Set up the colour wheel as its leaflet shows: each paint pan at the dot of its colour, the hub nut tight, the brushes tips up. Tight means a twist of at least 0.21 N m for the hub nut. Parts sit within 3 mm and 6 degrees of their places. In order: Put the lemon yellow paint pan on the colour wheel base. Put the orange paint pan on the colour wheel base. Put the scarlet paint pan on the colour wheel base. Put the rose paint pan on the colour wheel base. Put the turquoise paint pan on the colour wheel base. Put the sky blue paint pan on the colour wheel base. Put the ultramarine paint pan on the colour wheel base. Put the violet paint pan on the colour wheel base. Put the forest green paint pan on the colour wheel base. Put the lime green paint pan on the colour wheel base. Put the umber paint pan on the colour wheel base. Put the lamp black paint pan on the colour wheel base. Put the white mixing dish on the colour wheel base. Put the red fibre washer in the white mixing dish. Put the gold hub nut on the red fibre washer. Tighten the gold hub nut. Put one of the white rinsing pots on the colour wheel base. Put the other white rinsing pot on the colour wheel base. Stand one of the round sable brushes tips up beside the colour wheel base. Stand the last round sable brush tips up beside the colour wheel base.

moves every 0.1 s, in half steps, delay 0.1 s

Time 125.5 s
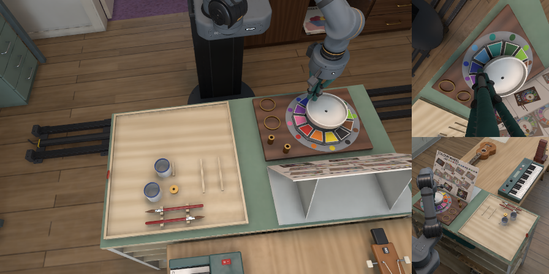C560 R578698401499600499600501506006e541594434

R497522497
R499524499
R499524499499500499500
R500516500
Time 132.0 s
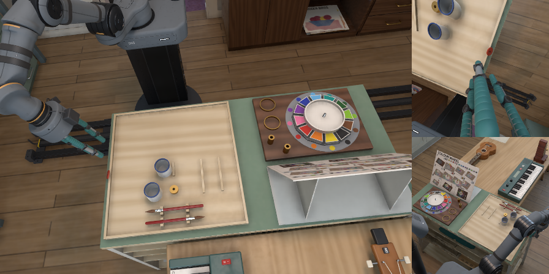C560 R398691355531595502459515410048e390602407

R503506494 B500500500
R497516486
R489530474
R491540462501500501500
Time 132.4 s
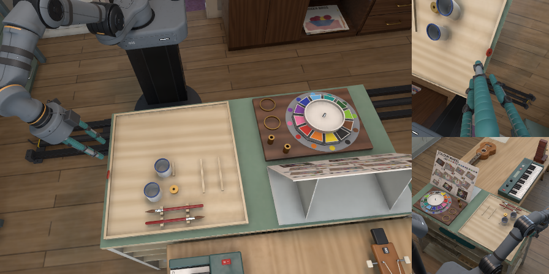C560 R398693353531595502459515410048e389606404

R496546458
R494550459
R493546469499500501500
R496538477499500501500
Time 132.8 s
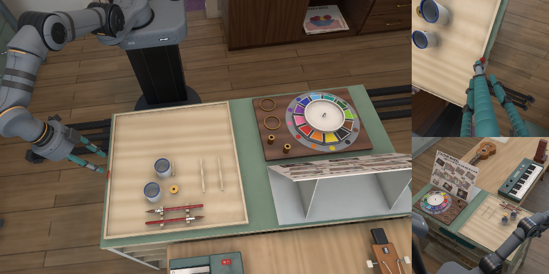C560 R397703344530595504460516410048e388618396

R499524486
R498514493
R498506496
hold
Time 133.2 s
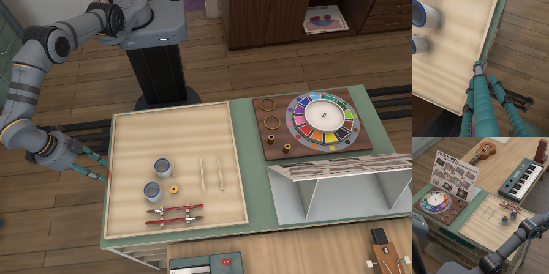C560 R396708342530595503460516410048e388621394

hold
hold
R500504500
R503510500
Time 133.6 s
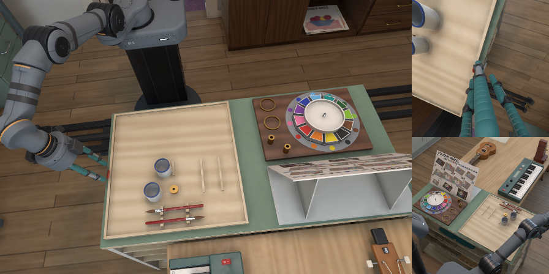C560 R396708342530595503459515410048e388621394

R506516500
R506518500
R504518501
R504516501
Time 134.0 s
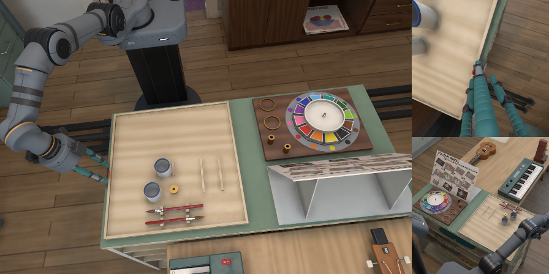C560 R397712342530595503459516410048e389622393

R503510500
R501504499
R500502500
hold
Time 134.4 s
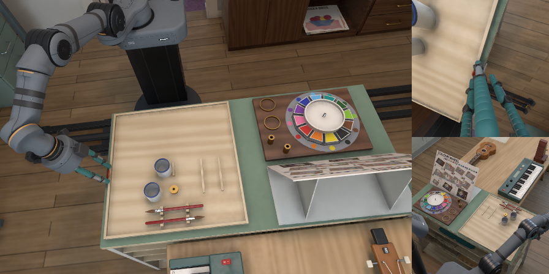C560 R398713342530595503459516410048e389623393

hold
hold
R497502500
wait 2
R499502501500498500485
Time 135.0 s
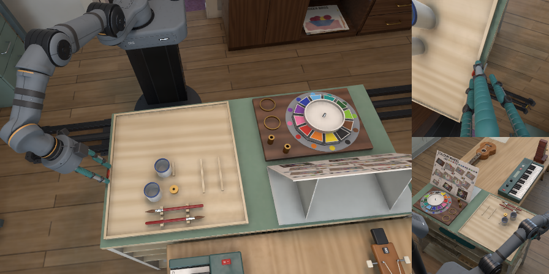C560 R398713342530595503459516410048e389623393

hold
hold
hold
hold
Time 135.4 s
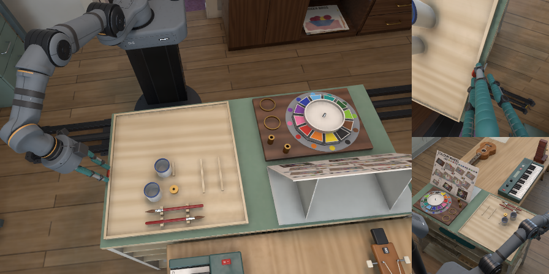C560 R397713342530595503460516410034e388623393

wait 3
R499498499
R500492500
R503484500
R506474500
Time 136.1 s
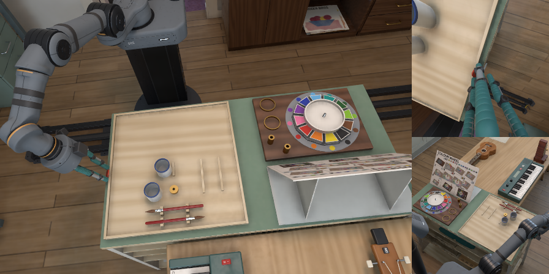C560 R397711342530595503460516410034e389622393

R510468501
R513466501
R513470501
R510480501
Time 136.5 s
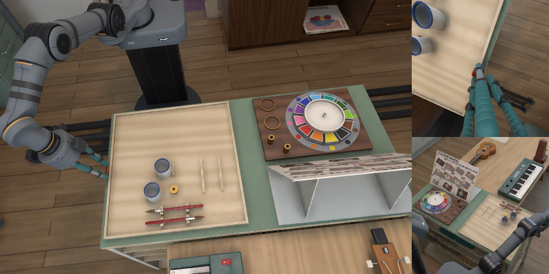C560 R400705342530595503460515410034e390618395

R504490501
hold
R500500500
hold
R503500500
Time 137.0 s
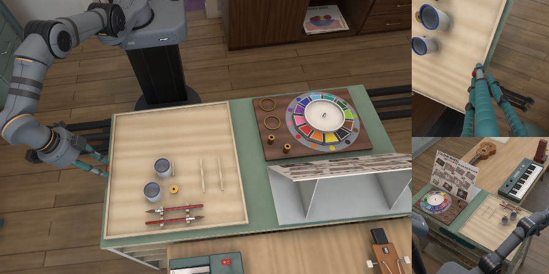C560 R400703342530595503460516410034e391618395

R513494504497498500500
R529488507494492500500
R554478512490484499500
R577472517486478501500
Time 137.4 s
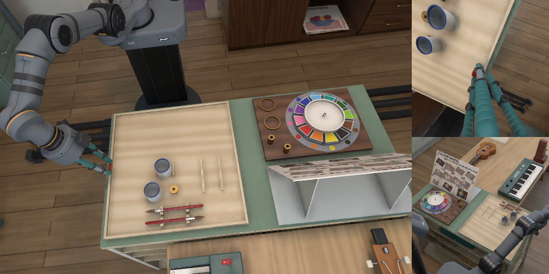C560 R407701344530595501466512407034e394612398

R599468523482474502500
R614470527480470501500
R621480528479466502500
R623488529479466502500
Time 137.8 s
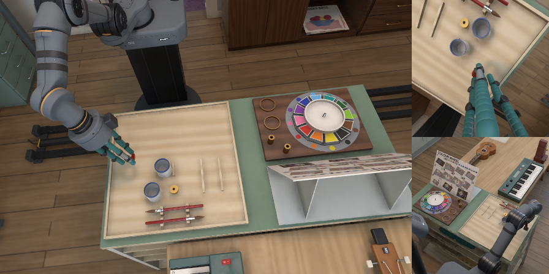C560 R430695349530595493487497401034e407599407

R624492531479466502500
R624492531477466504500
R624494531477466504500
R624494531479466505500
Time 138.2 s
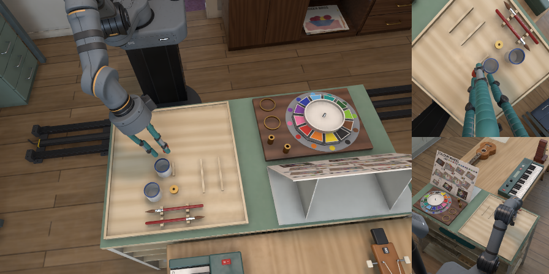C560 R457694355530594484513480403034e422593415

R623494529478466507500
R624494531478466507500
R624494531478466507500
R623496529476466508500
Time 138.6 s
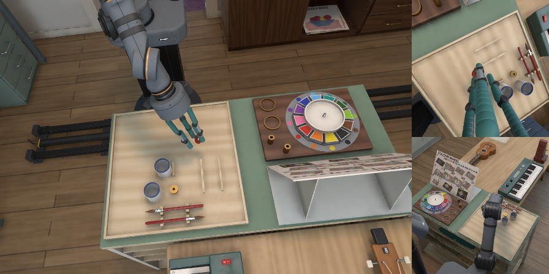C560 R483692362530592477538466414034e436591421

R626496529476466511500
R624496531476466511500
R624498531476466511500
R623498529475466512500
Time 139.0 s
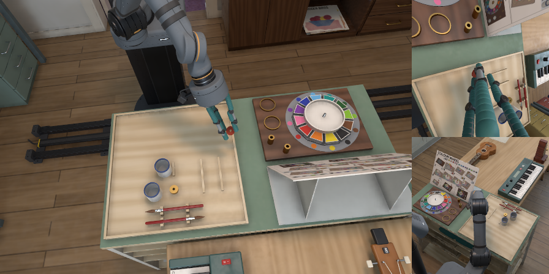C560 R510692368530590468562456434034e454592426

R623498529475468512500
R624498528474468514500
R623498529475468515500
R623498529475468515500
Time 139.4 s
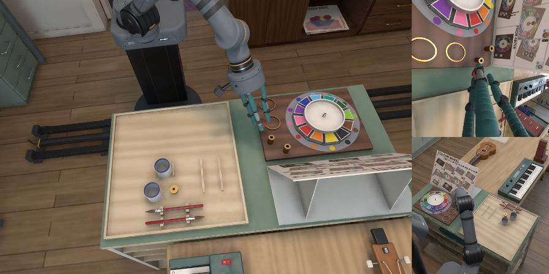C560 R537691375530587460580454461034e474597433

R621498528475468515500
R618500525475470515500
R610504523477474516500
R601510523479476514500
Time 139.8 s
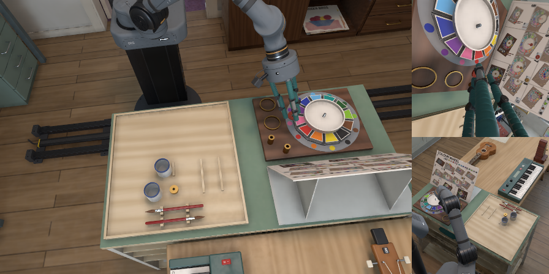C560 R563692381530583453591460487034e493606439

R593516520483480512500
R583520517485482510500
R571522514486486509500
R560518512488488508500
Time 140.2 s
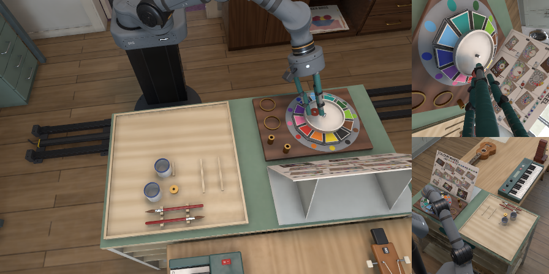C560 R581696386530580448595468504034e507619445

R543514507493492505500
R526508502496496502500
R511504500497498500500
hold
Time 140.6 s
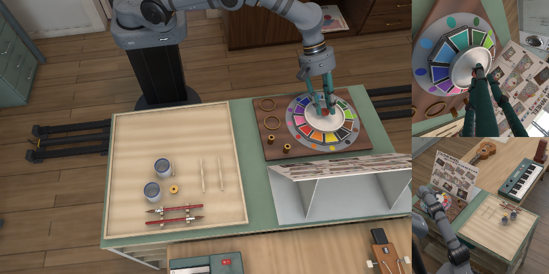C560 R588698387530579446595471509034e513626447

hold
hold
hold
hold
R500502497
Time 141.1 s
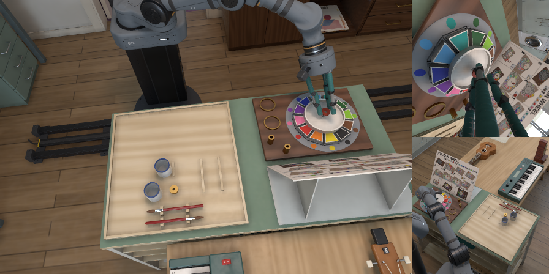C560 R588697387530579446595470509034e513626447

hold
R500502494
R500502494
hold
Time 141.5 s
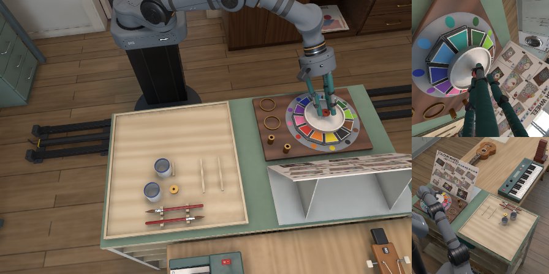C560 R588698386530579446595470509034e513627446

hold
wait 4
R499500501
hold
hold
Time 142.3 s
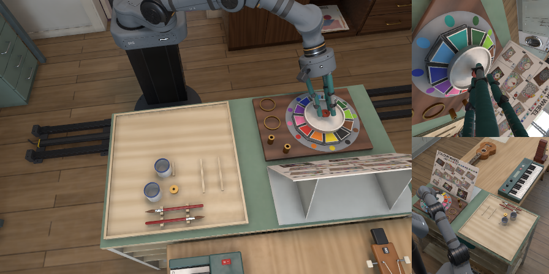C560 R588698386530579446595470509034e513627446

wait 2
R501502501
R501506501
R500510500
R500512500
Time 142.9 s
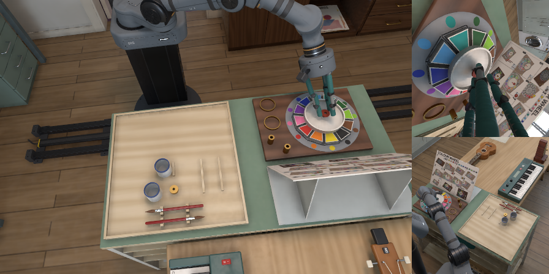C560 R588699386530579446595470509034e513627446

R500514500
R500510500
R500508500
hold
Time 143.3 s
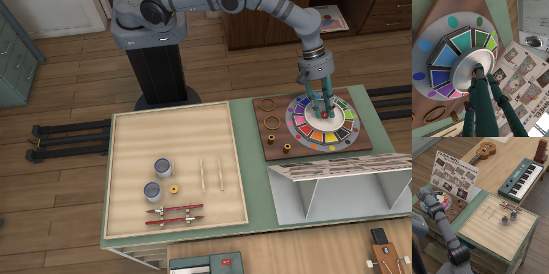C560 R588701386530579446595470509034e513628446

hold
hold
R500500500500500500510
hold
hold
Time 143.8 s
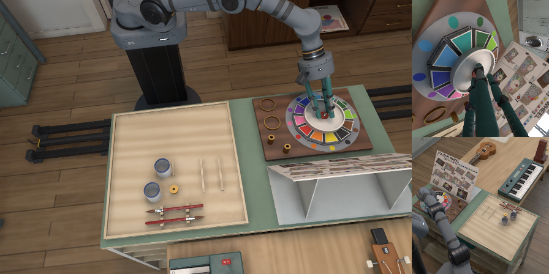C560 R588702386530579446595470509036e513628446

R500500500
hold
hold
R500498500
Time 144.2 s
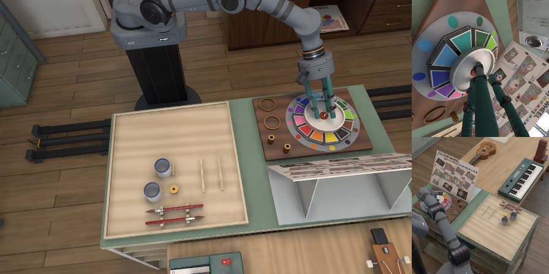C560 R588701386530579446595470509044e513628446

R500492500
R494482497
R483472492503502500500
R462470482506508500500
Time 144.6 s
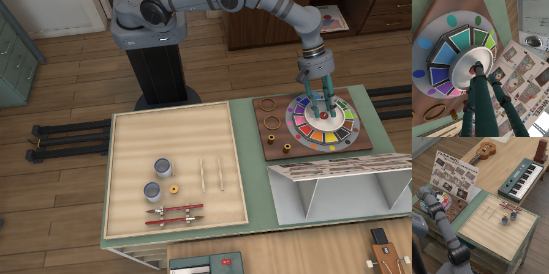C560 R586698385530579446595470509044e512625446

R438474470510512498500
R415482459514516497500
R395492452517518497500
R385502448518520498497
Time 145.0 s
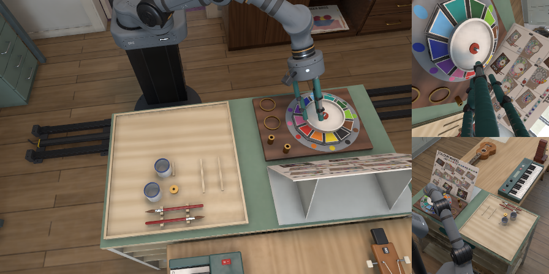C560 R569694377526583450595468495044e501614439

R383508447518522498500
R383510447517524499500
R385510448517524499500
R385510448517522499500
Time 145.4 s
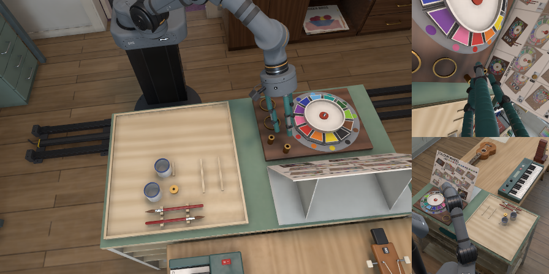C560 R544696366519588457592468476041e486607429

R383510447517522502500
R383510447517524502500
R385510448516524501500
R385512448516524501500
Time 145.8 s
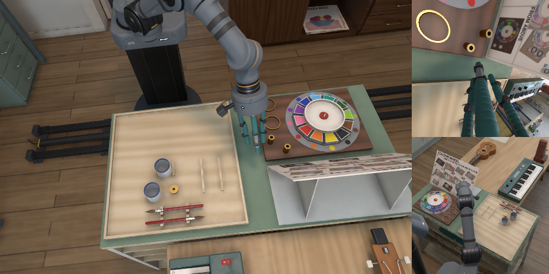C560 R516698353512593466585473454041e473605419

R385512448514526502500
R385512448514526502500
R385510448513526504500
R386512449513526504500
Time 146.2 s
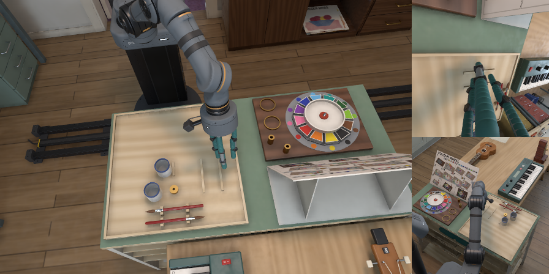C560 R494700343505596474576479438041e462608409

R392514452511524502500
R396516453510522504497
R405516456507520504500
R418516462507516504500
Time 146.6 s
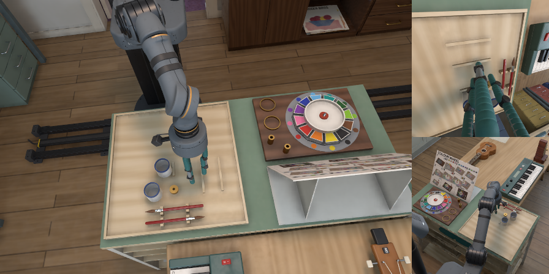C560 R472703333499598481565486425038e452614399

R432516470504512504500
R451514476503510503500
R468510484501506501500
R481506491
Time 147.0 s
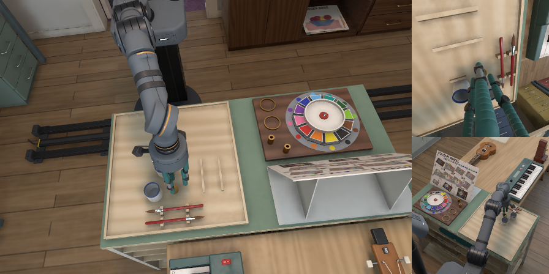C560 R460707328496599485559490420038e446620394

hold
hold
hold
hold
R498504496501502501500
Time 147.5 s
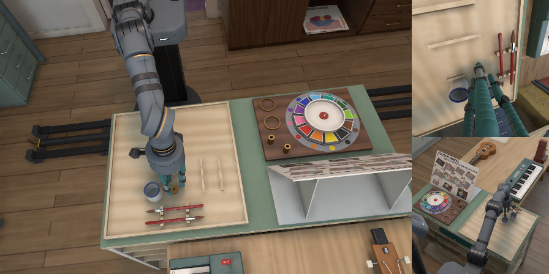C560 R460707327496599484559490420038e446620394

R497510494
R497520494
R497524497499500501500
R499518499
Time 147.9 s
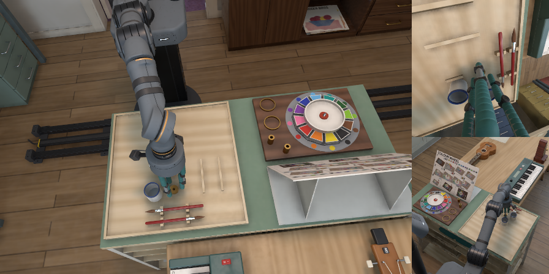C560 R459710327495599485558491419038e446624392

R500512500500500500462
hold
R500500500
hold
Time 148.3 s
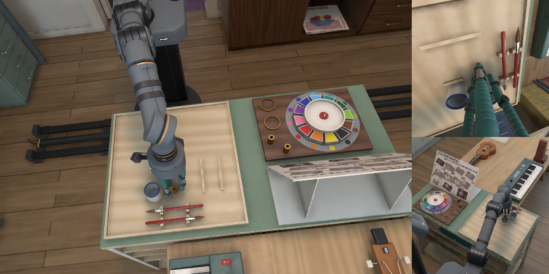C560 R459712326495599485558491419030e446624392

hold
hold
hold
hold
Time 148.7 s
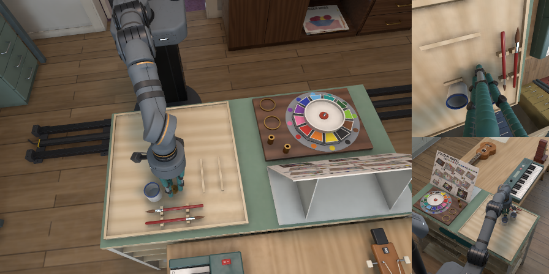C560 R459712327495599485558491419026e446624392

R501492501
R507484504500498500500
R520474513500492500500
R538468524501486501500
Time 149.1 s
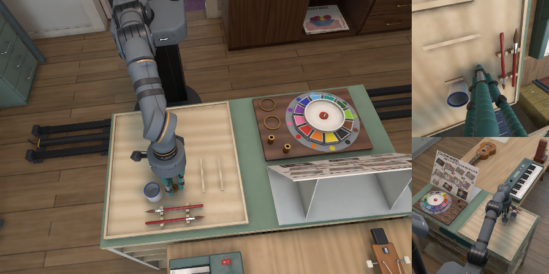C560 R461709328495599485560491421026e447622393

R561462540501478501500
R580462552503472500500
R593466561503466500500
R597472566503464500500
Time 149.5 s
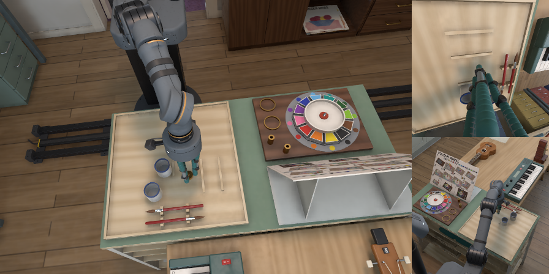C560 R477701338498599485575492434026e454614401

R600474568503464500500
R599476567503464500500
R600476565503464500500
R600478565501464499500
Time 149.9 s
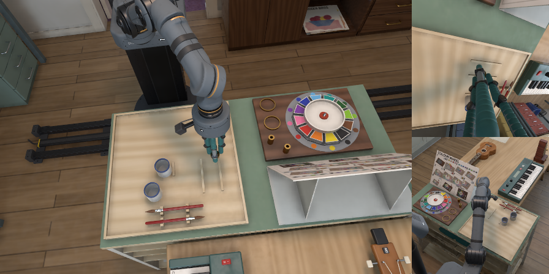C560 R498695352501599486590493457026e464609409

R602478567500462500500
R600478568500462500500
R600478568499462499500
R599480567500462497500
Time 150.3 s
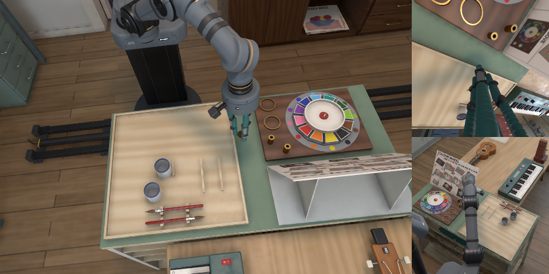C560 R520691367505599487598492484026e475608418

R593484561500464497500
R587490556499468499500
R574496547499476499500
R558498540500482500500
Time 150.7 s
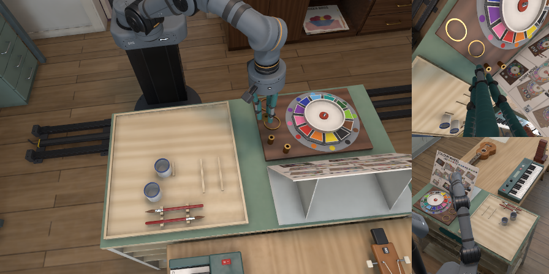C560 R538688379509599488599492507026e486611424

R539500525499488499500
R525502515499492499500
R510500507
hold
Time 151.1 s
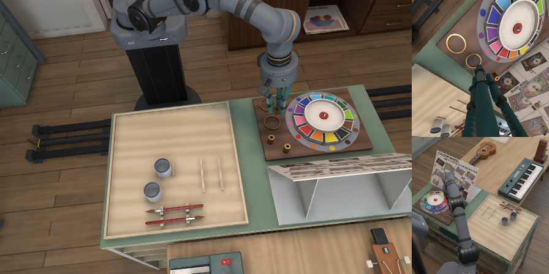C560 R545688383510599488599492514026e490613426

hold
hold
B500501500
B500508500
B500521500
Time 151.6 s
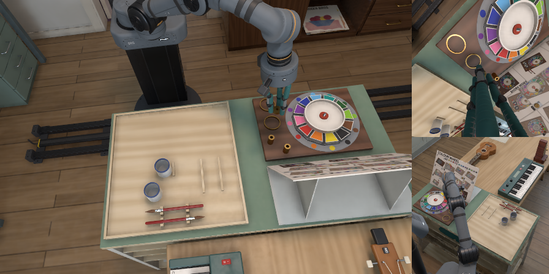C560 R545688383510599488599491514026e490613426

B500537500
B500549500
B500557500
B500558501
